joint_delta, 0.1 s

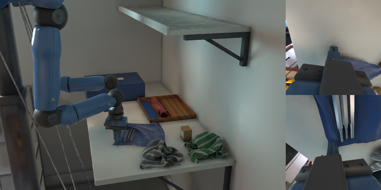R joints -25 -15 110 0 -94 -38, 314 -105 13, 0 0 -100, 89 -46 0, 0. L joints -24 -12 107 0 -95 109, 339 104 16, 0 0 -100, 100 -7 0, 2. Torso joints 746. Base. Camera 65 -1323 709, 28 89 -35, 95 -30 -1

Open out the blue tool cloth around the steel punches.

R507492503495504463500 L487493506501501513499 B500500500
